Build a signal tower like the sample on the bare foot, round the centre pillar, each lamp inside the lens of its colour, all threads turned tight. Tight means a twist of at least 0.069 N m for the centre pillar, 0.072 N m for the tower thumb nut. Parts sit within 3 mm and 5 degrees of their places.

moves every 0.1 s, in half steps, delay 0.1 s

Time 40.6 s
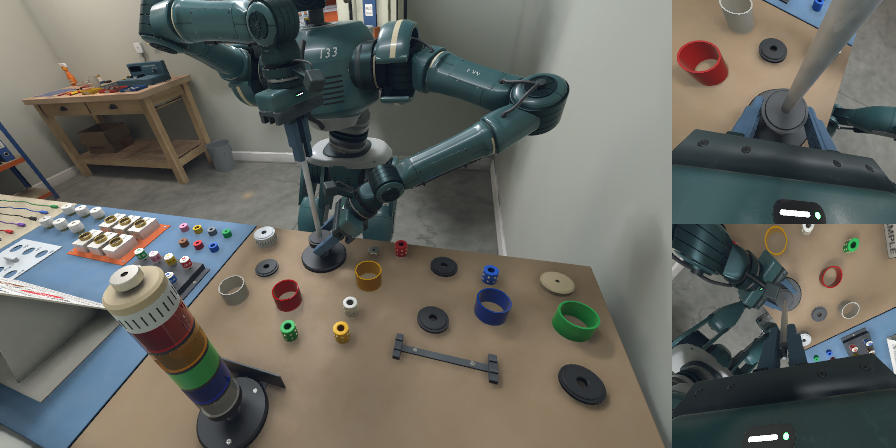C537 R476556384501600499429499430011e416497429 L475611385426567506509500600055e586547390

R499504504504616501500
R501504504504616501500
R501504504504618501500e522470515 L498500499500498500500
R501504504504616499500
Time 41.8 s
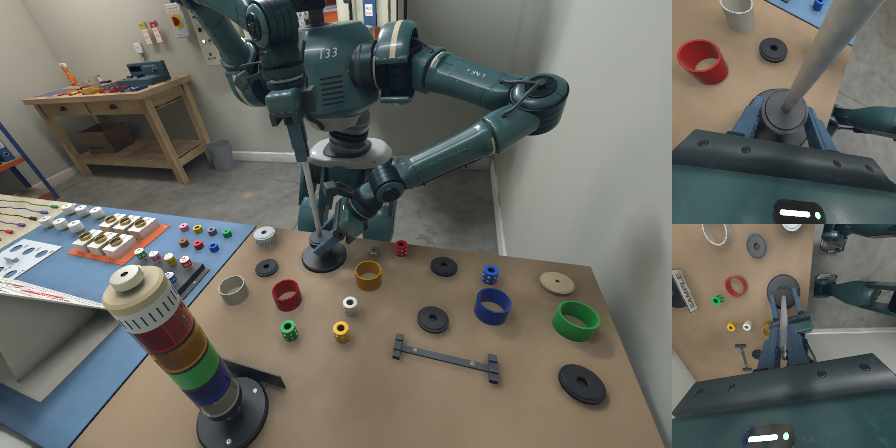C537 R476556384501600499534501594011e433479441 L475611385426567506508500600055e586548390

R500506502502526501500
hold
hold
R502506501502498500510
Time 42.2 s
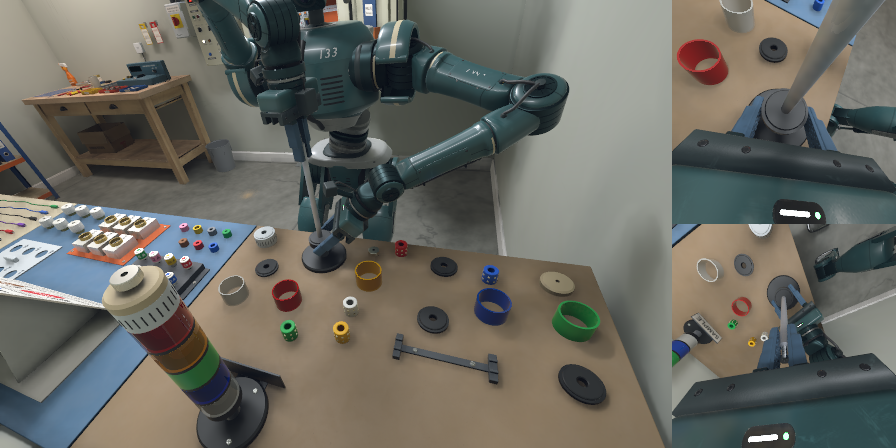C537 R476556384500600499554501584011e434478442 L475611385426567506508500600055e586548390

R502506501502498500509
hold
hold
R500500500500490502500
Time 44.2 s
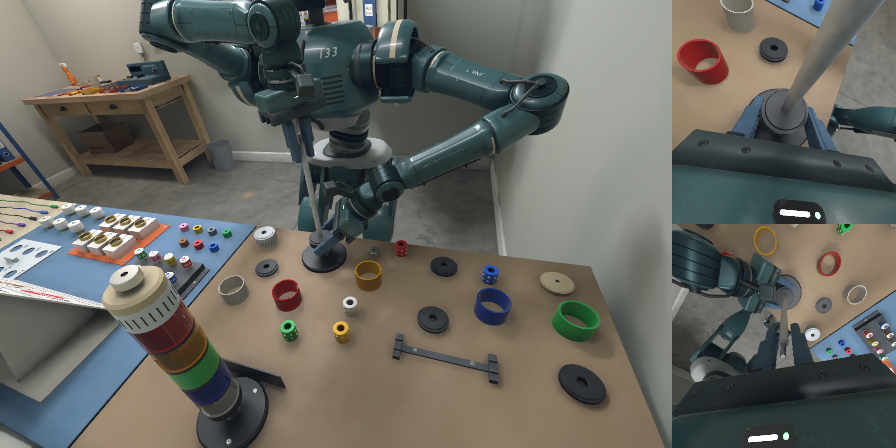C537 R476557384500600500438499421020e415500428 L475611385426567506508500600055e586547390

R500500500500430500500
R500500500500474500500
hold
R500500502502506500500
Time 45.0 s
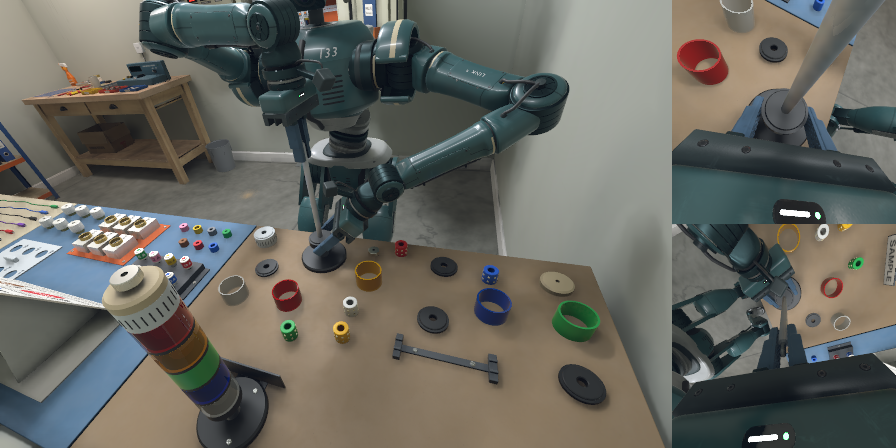C537 R476557384500600499441499419011e416498428 L475611385426567506508500600055e586547390

R500500500502600500500
R500500500504600501500
R500500500504602501500
R500502500502602500500e516472515
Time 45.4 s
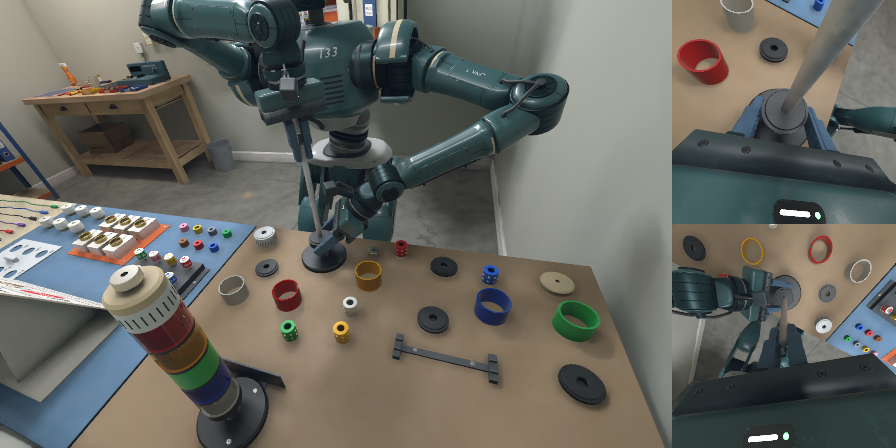C537 R476557384499600500402499479012e418494430 L475611385426567506508500600055e586547390

R500502500500602500500
R498502500500594500500
R498502499502560500500
hold
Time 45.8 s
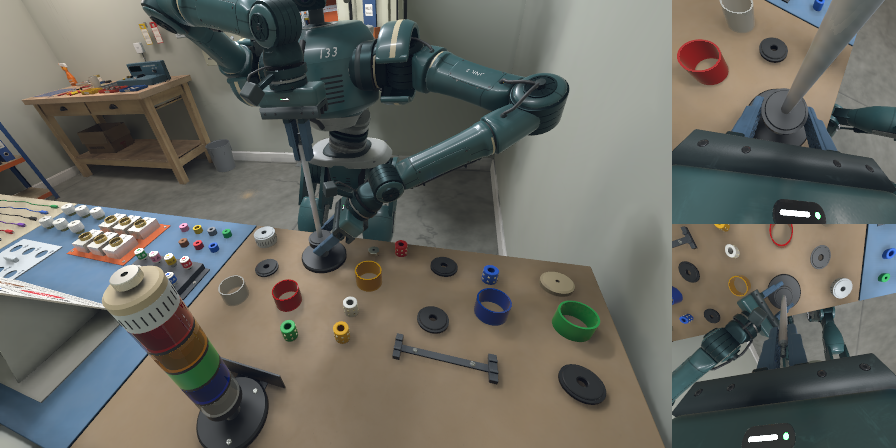C537 R476557384500600499409500541012e421489433 L475611385426567506508500600055e586547390

R498502500500504500500
hold
hold
R498502499500500500519 L496498499500500502523
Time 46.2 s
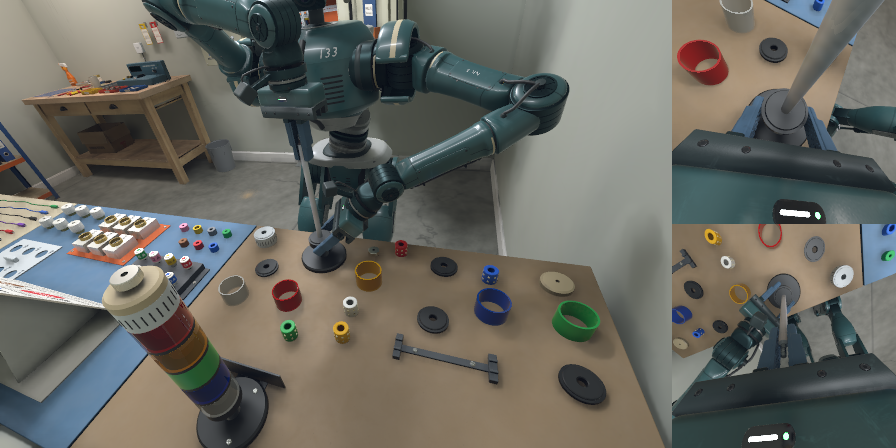C537 R476557384500600500413500550011e421489433 L475611385426567506508500600055e586547390

hold
L498500499
hold
hold
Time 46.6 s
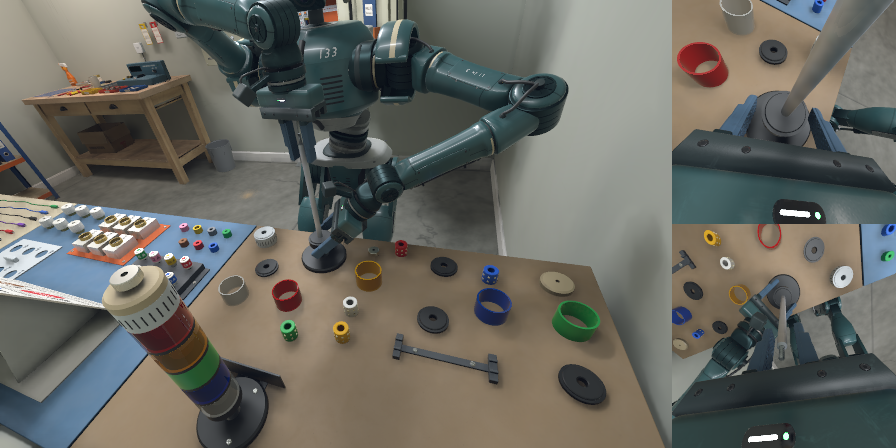C537 R476557384500600500413500550030e421489433 L474611385426567506508500600078e585548390

hold
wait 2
R500498500 L502498500
R500488500 L508492500
R500476500 L518482498
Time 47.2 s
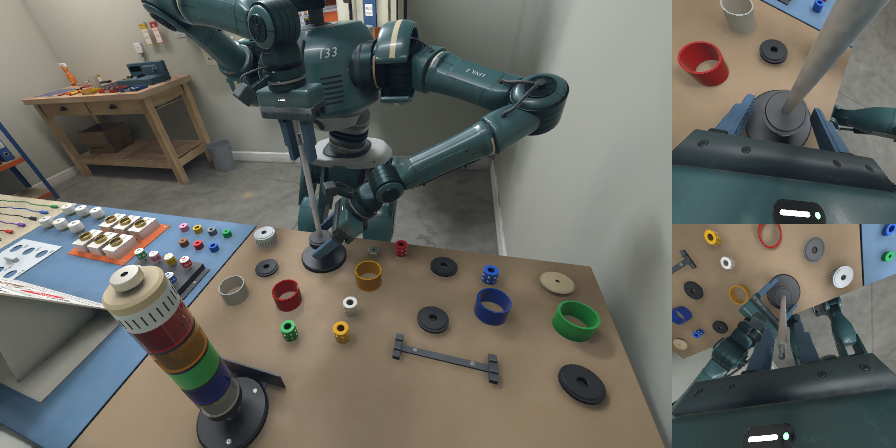C537 R476556384500600500413500550030e421488433 L475610385426567506508500600078e586547391

R500454500 L536468495
R498442499498498500540 L550456492500500500468
R481458490492492500540 L553460471
R458494479484486502540 L546474444
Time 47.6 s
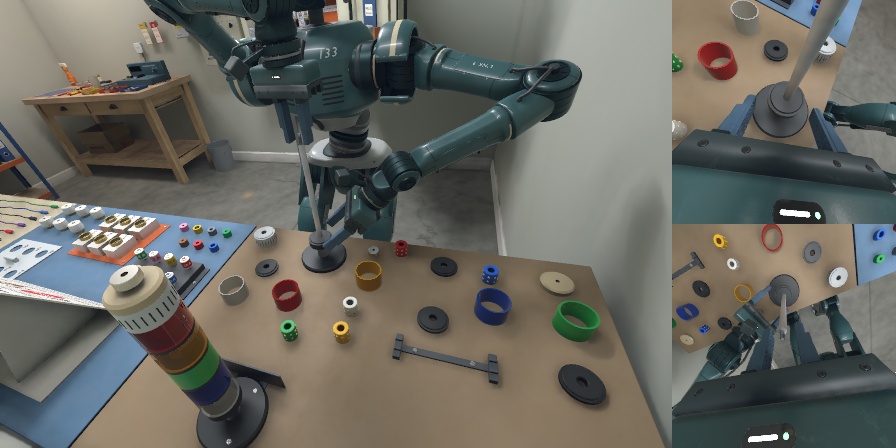C537 R475547383500600497412501548040e421486436 L485602382426567506508500600066e595543397

R438532465476480502535 L527496417500502500500
R431558461472474503500 L513514400500504500500
R429572462470472503500 L505522392500506500500
R431574461468474504500 L503524394
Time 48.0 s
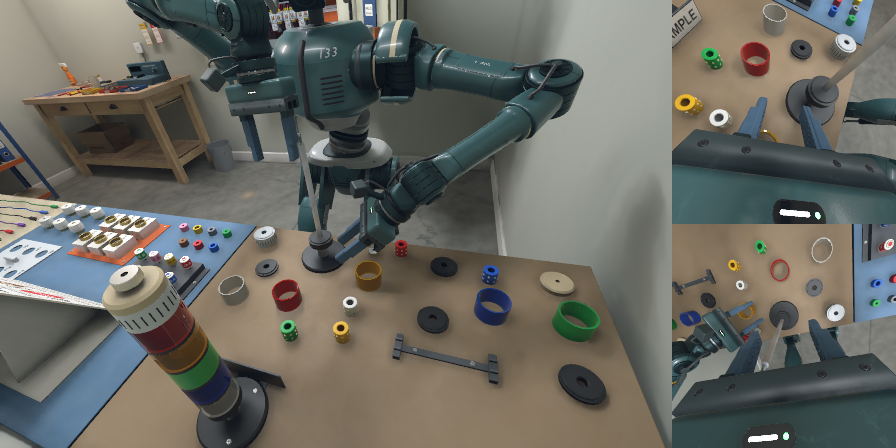C537 R461557376500598478405507531075e408488438 L489603362426567508511500599046e591545395

R435576462468474504500 L504522404500502498500e454512464
R438578465470474503500 L505518419500502498500
R443582468470474503500e458526506 L504512439498502500500
R445584470468472504500e461532501 L502508465
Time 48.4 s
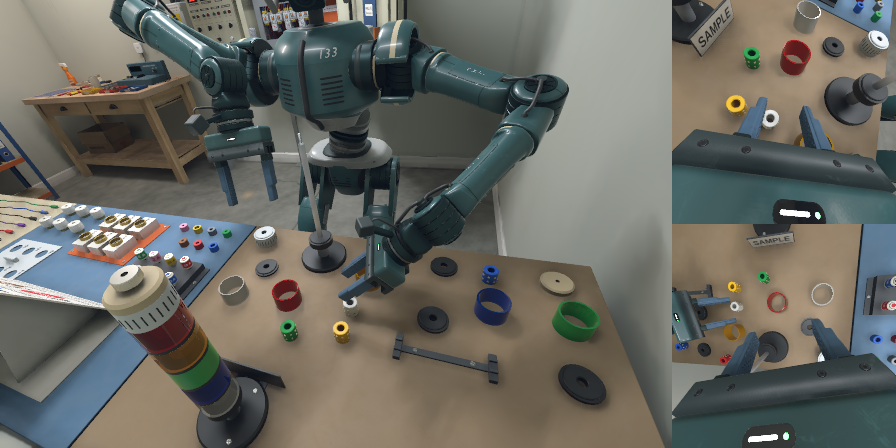C537 R447574368504590457401509509075e397493440 L489607345426567510513500599046e583548388

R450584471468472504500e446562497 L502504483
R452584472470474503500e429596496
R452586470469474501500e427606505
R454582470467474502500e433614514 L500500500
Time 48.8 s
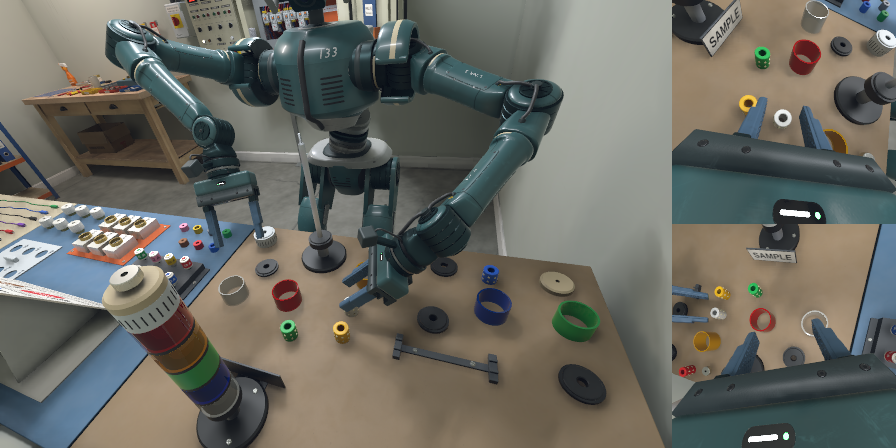C537 R438590363511581442401507490075e388505439 L489608343426567510513500599046e582548388

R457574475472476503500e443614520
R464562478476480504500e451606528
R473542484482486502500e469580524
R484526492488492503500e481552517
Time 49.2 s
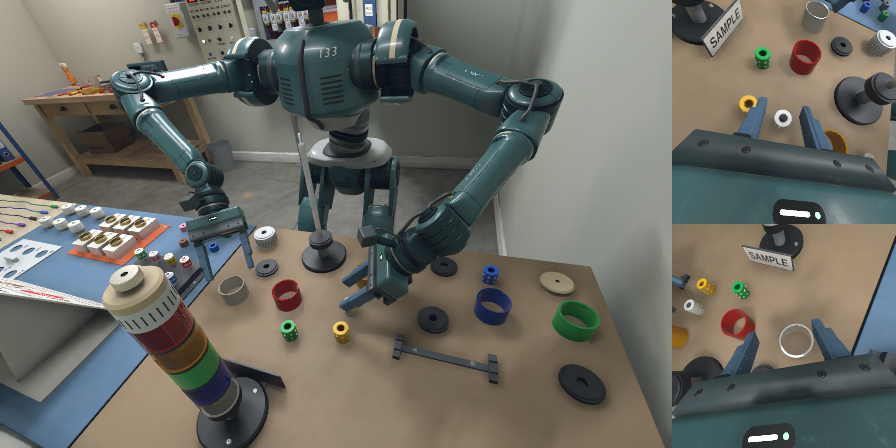C537 R430606358522569431404501471075e374532444 L489608343426567509513500599046e582548388

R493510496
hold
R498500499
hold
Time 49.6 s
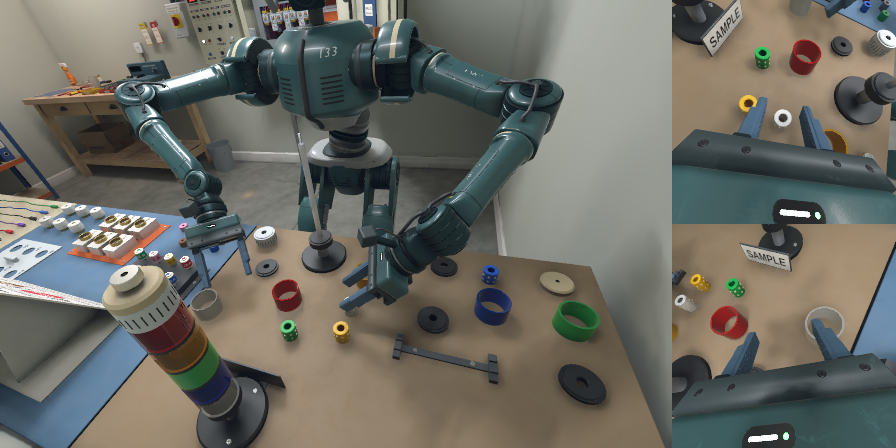C537 R429608358522567429405500470075e373535445 L489608343426567509513500599046e582548388

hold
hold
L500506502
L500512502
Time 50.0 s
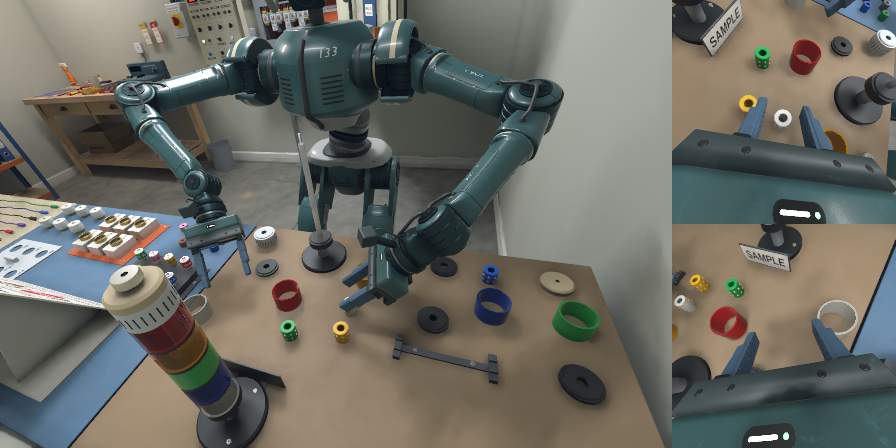C537 R428608358522567429405500470075e373535446 L489608343426567509513500599046e582548388

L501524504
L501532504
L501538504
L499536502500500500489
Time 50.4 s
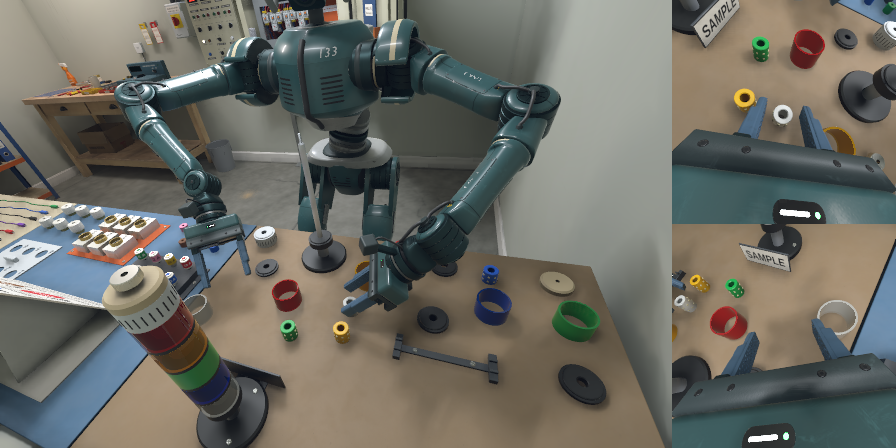C537 R428608358522567429405500470075e373534446 L490614343426567509513500599046e581551388

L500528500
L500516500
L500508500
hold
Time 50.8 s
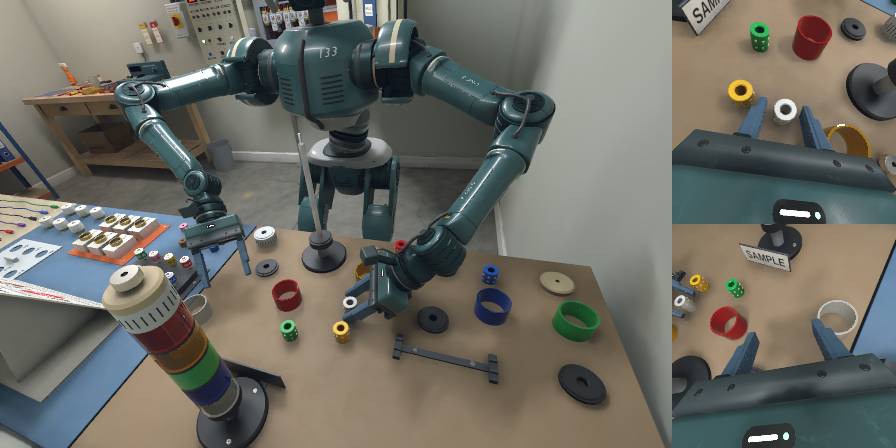C537 R428608358522567429405500470075e373534446 L489618344426567510513500599042e580553388

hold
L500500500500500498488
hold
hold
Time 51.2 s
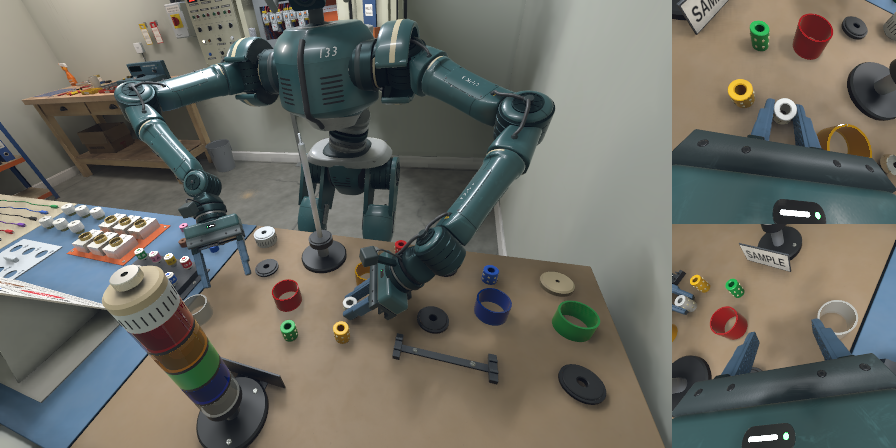C537 R428608358522567429405500470075e373534446 L489619343427567509513500599026e580553387

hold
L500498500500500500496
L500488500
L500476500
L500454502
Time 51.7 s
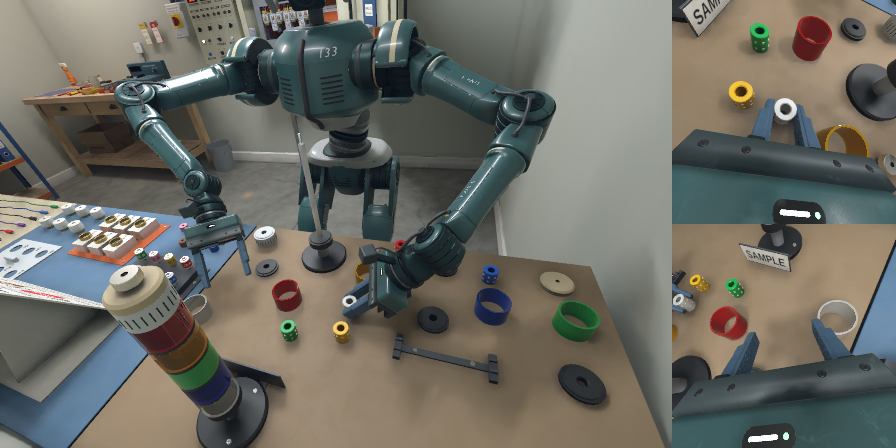C537 R428608358522567429405500470075e373534446 L489617343427567509513500599026e580553387

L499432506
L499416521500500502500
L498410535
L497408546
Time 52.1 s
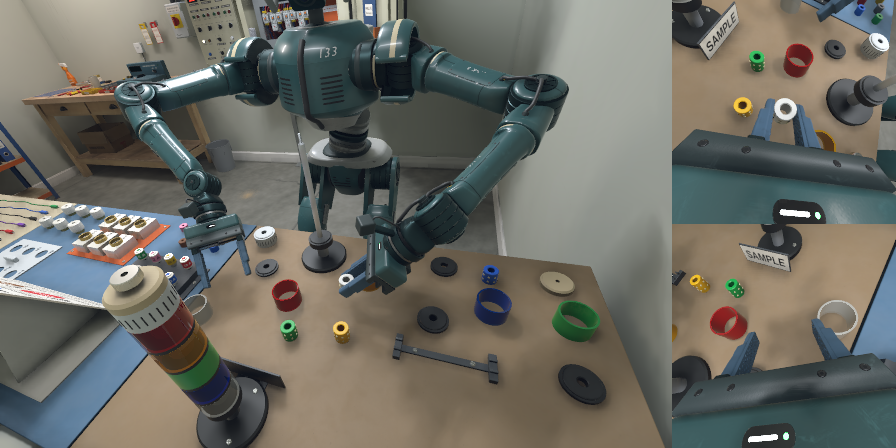C537 R428608358522567429405500470075e373535445 L489600348426567509512500599026e586545390

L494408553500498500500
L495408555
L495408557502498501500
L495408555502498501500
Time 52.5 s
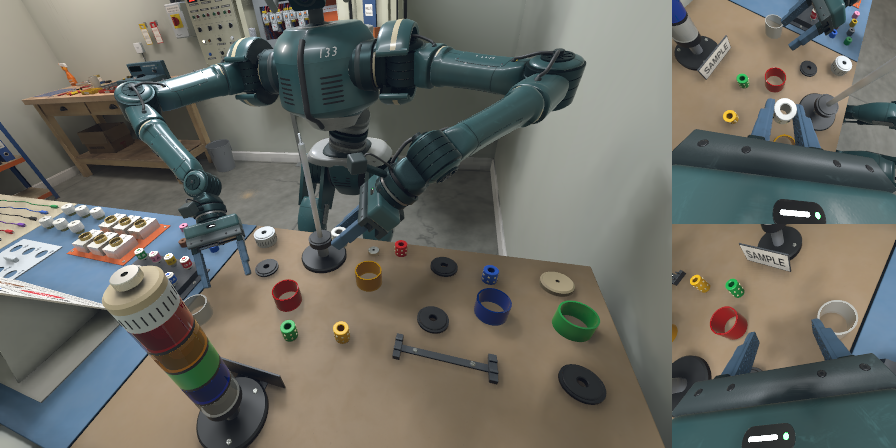C537 R428608358522567429405500470075e373535446 L488580359426567508511500599026e593538395

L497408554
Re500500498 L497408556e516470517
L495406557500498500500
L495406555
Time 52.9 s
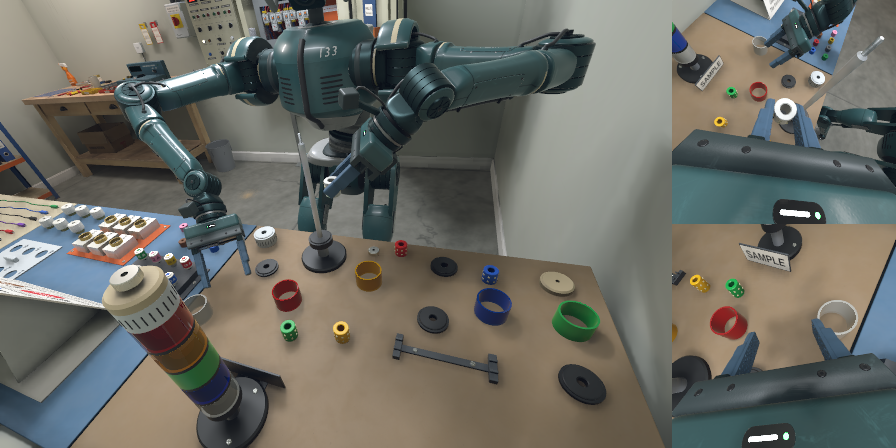C537 R428608358522567429405500470075e373534446 L488563370426567507510500600026e596533398

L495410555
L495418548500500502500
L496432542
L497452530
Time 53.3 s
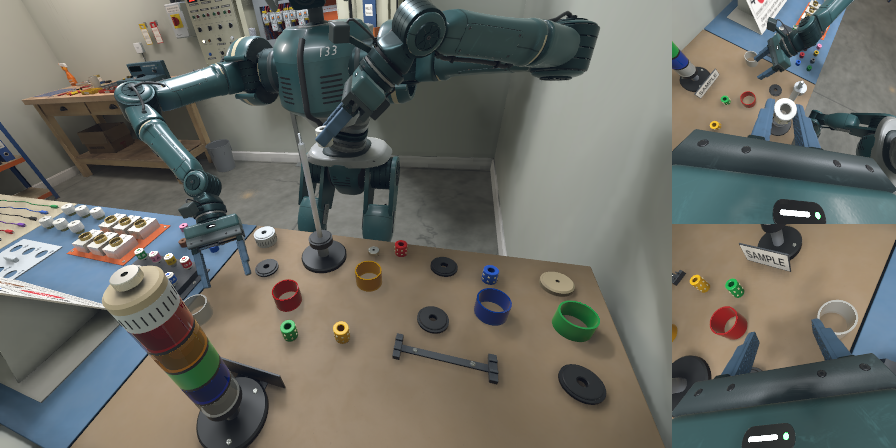C537 R428608358522567429405500470075e373534445 L487543382426567506508501600026e597528400

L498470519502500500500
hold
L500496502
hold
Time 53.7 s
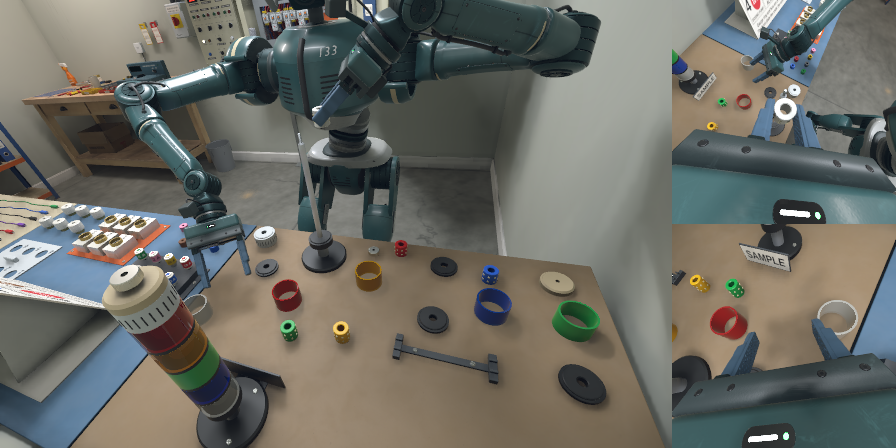C537 R428608358522567429405500470075e373534445 L487539384426567506508500600026e596527399

hold
R492500494500504500500 L490500500
R480500486500508500500 L476500502
R461500476500516500500 L457502502e471484474
R445500466500522500500 L448504504e464480470
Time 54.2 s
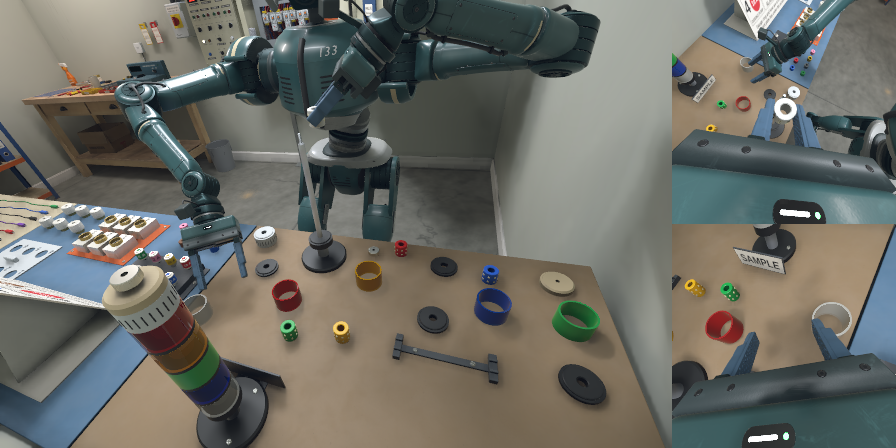C537 R424608355517567428403500476075e373535445 L482539385426567506508500600026e593525396

R437500462500526500500 L456512504
R440500463500526500500e505502495 L474522502
R457502473500520500500e508500492 L490530500
R473498482500512500500 L498534500
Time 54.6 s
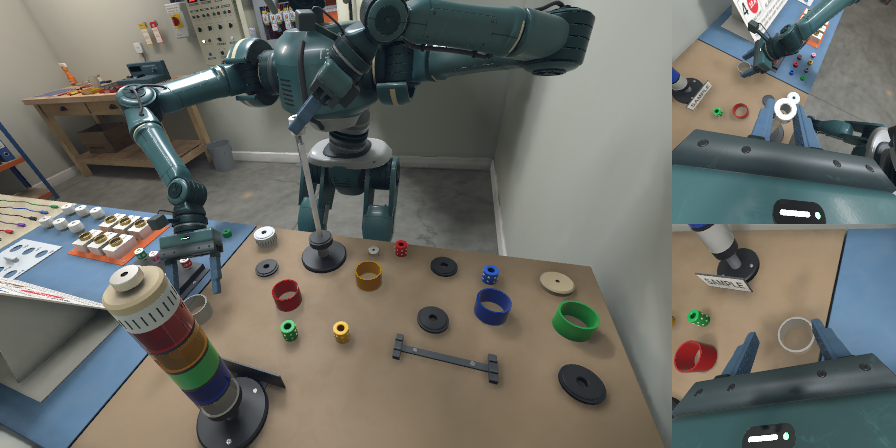C537 R412608348505567426400500493075e374536444 L476543385426567506508500600026e589524392

R487498491 L500538500
R495502497 L500544500
L500556500
L502572500
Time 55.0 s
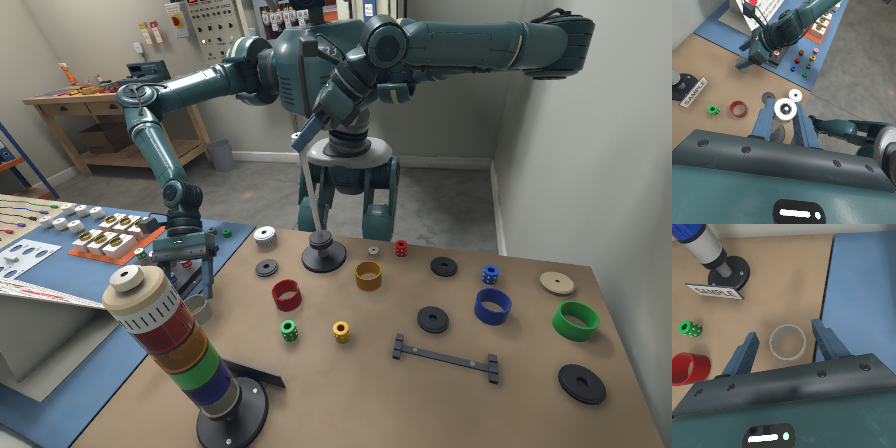C537 R410608346503567426400500496075e375536444 L476553385426567506508500600026e590527393

L502584500
L500590500
L500590500
L500590500
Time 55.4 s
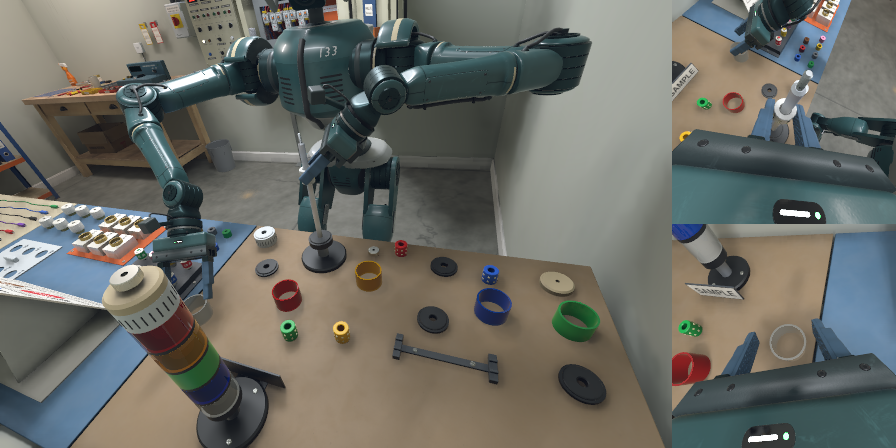C537 R411608346503567426400500496075e375536444 L475571385426567507508500600026e591534393

L502590500
L502590500e493524496
L502588500e488520493
L500582500
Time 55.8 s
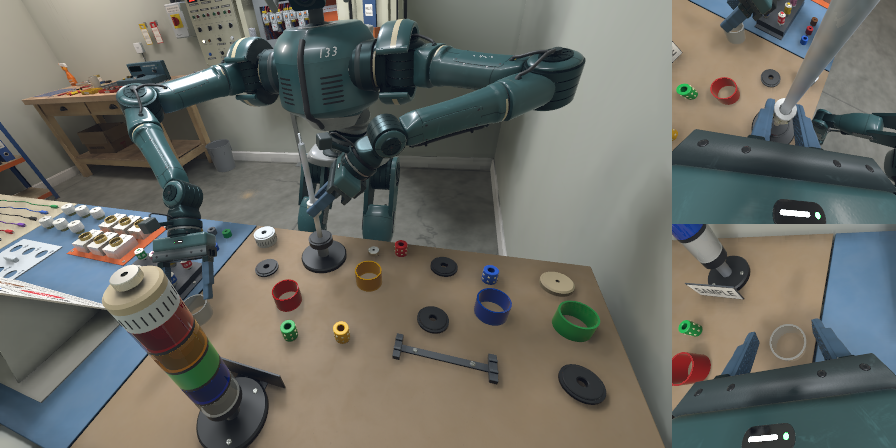C537 R411608346503567426400500496075e375536444 L476588385426567507508500600026e590538393

L500566500
L502548500
L502532500500498498500
L500522500498498499520
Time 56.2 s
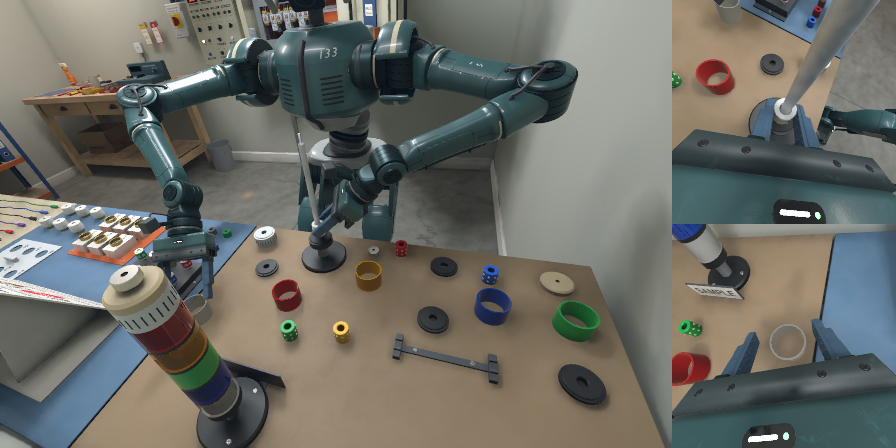C537 R411608346503567426400500496075e375536444 L476602385426567506508500600026e588543391

L500510500500500500500
hold
R500500500
hold
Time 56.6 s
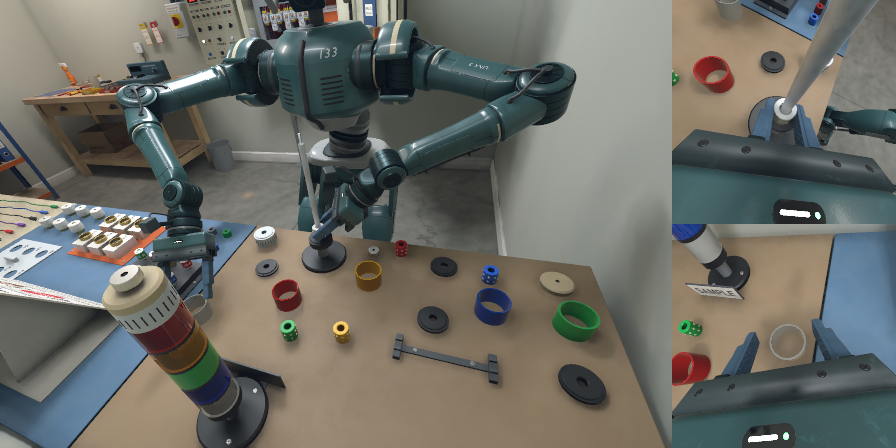C537 R411608346503567426400500495075e375536444 L476603385426567506508500600032e588544391

hold
hold
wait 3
L500500500
hold
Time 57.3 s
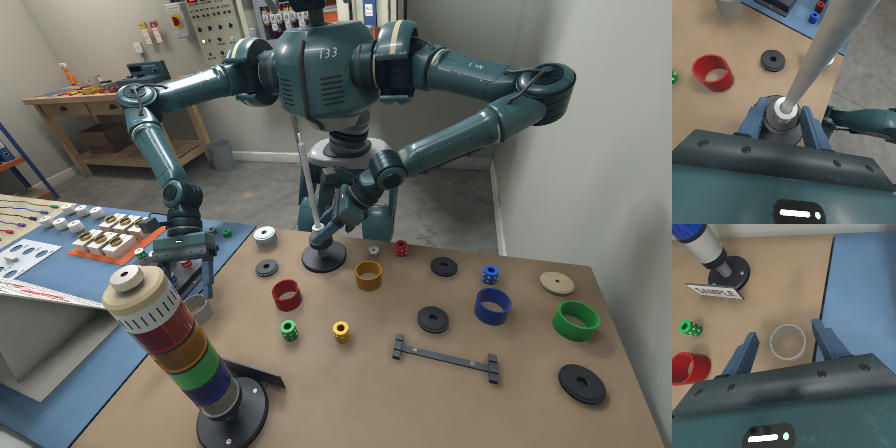C537 R411607346503567426400500496075e375536444 L476603385426567506508500600046e588544391

L502500500
L508494500
L516484498
L530470497
L546460493
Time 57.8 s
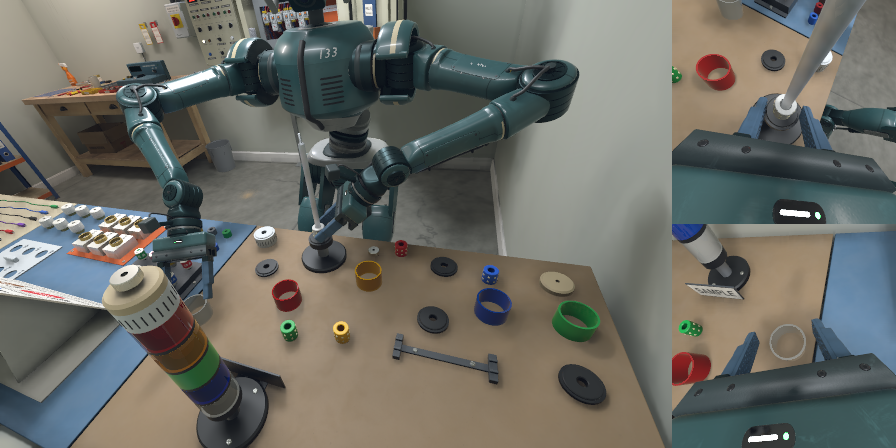C537 R410607346503567426400500496075e375536444 L478601385426567506508500600046e589543392

L560456484
L565460470
L562470458
L553480456500500500500
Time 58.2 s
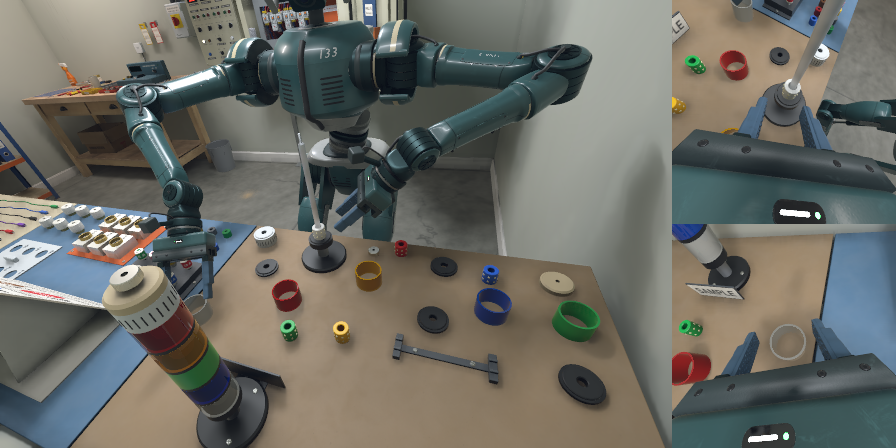C537 R411607347503567426400500495075e375536444 L492591379426567506508500600046e601538404

L537490466
L522494478
L510498489
hold
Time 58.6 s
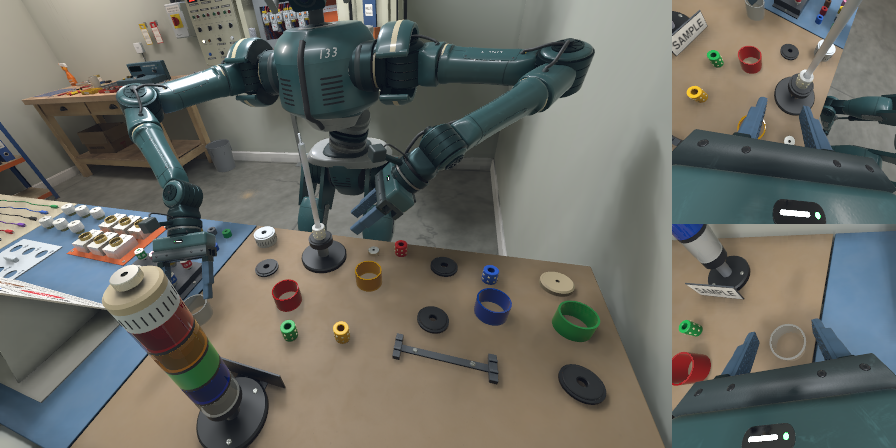C537 R411607346503567426400500496075e375536444 L498590374426567506508500600046e603538407

hold
hold
R500506500 L508502492503494495528
R500512500 L520506481506486490500
R500524500 L536512462510474483500
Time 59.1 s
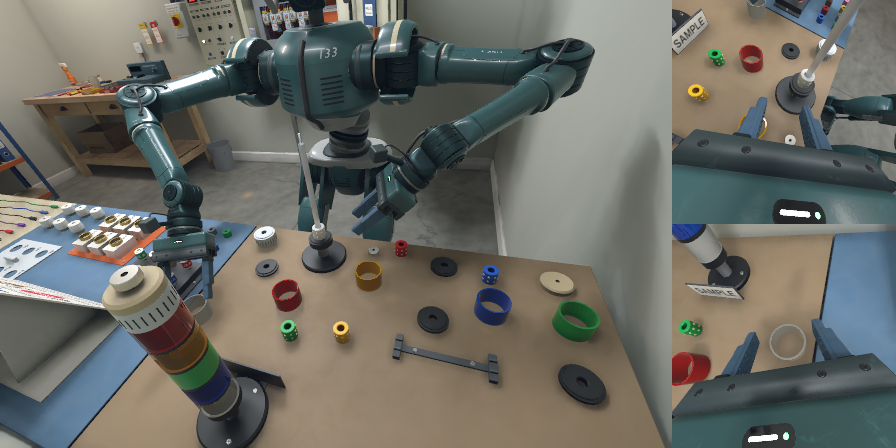C537 R410608347503567426400500496075e375537444 L499590372427568505505498600054e603538407

R500534502 L553518448515462476500
R500540502 L565522435518452473500
R498538500500500500490 L571522429518446471500
R500528500e505518497 L573522429516440472500
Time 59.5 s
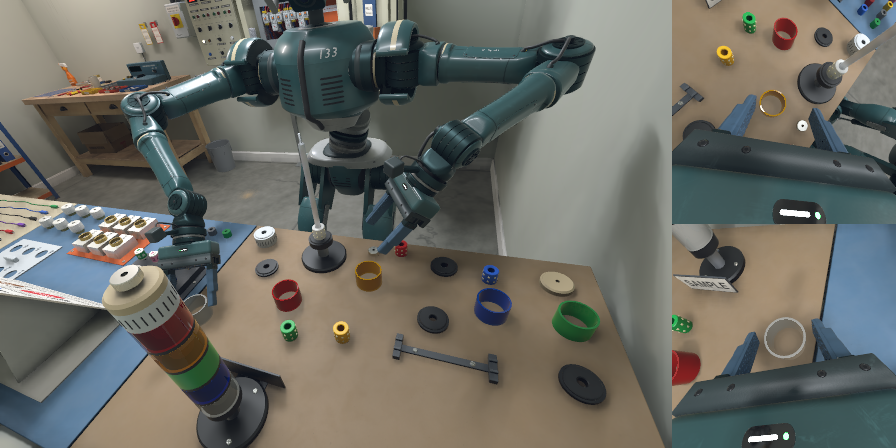C537 R410615347503567426400500495074e375543443 L511594361441580493474489596074e604537408

R500516500500500500484e503508497 L573522429514438472500
Re502504500 L573522429508436475500e492492485
R500504500 L572520431505436476500
R500504500500500500496 L570518432501434479500
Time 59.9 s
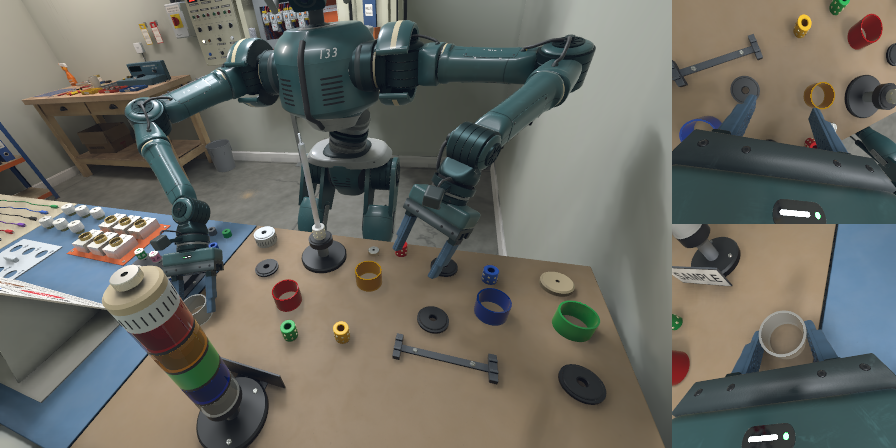C537 R410618347503567426400500495056e376544443 L525598347461590481437489577074e603536406

L570520434497434480500
L570518434494434483500
R500502500 L569516434490434486500
R500492500 L569516434485434487500
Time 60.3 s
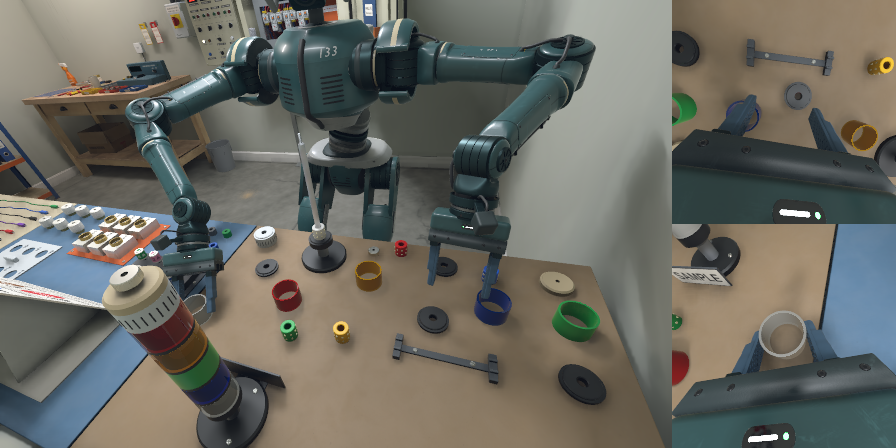C537 R410618347503567426400499495055e376544443 L542602331490593465406503533074e599536402

R500478500 L567514437481434488500
R502454500e494460501 L568512439477436489500
R507434504500498500500e491446504 L568512439473438492500e475502473
R521422518500494500500e488440511 L568512439470440493500
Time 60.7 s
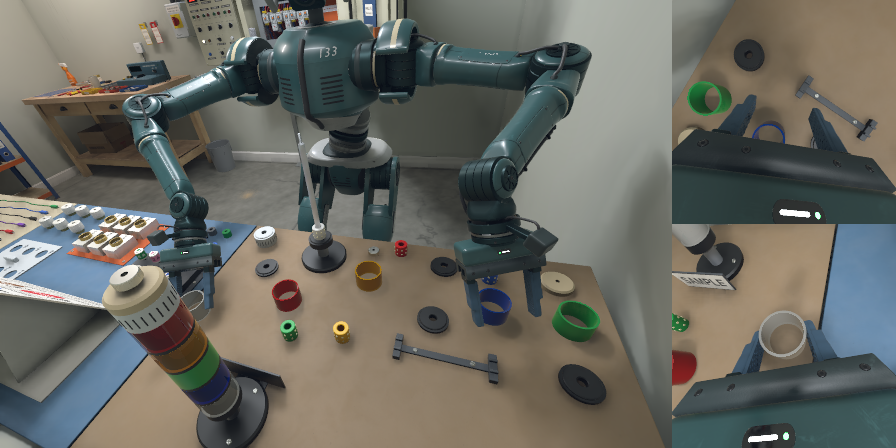C537 R411611347503567426400500495055e375537444 L556605317518587454402512485074e594538396

R539420532500488500500e484440520 L566510439466442494500
R553422543500482500500e487442522 L563510444464446496500
R561424547500480500500e491442521 L556508450466452496500
R561426549500480500500e494444520 L541508464475464498500
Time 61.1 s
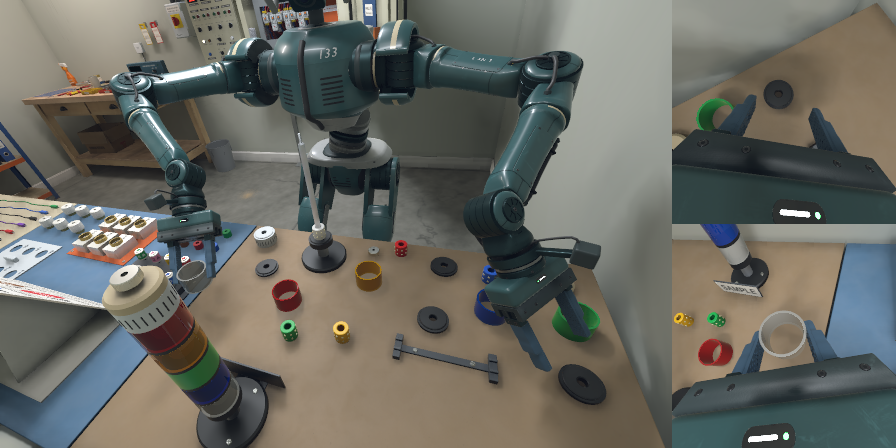C537 R420595354511567426401500485055e372525448 L570607304542573446417506444074e587541391

R561424549500480500500e497442521 L525506477483478498500
R561426549500480500500e501442520 L512502491491490498500
R563426549500480500500e505440519
R563426549500478500500 L500500500
